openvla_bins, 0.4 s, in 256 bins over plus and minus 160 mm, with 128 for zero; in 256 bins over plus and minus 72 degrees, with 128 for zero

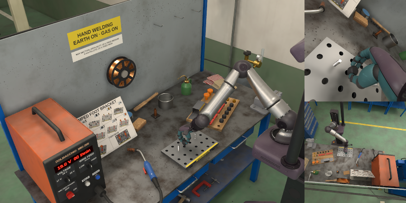R 193 235 1862, 5 82 57, -67 -39 63, 20, tips 15 30 123, 24 65 125, 6 67 125, -10 43 56, -22 42 51. Base. Camera 1332, -5 -82 -57

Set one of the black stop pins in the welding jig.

128 130 129 128 128 128 14 128 128 128 128 128 128 128 128 128 128 128 128 128 128 128 128 128 128
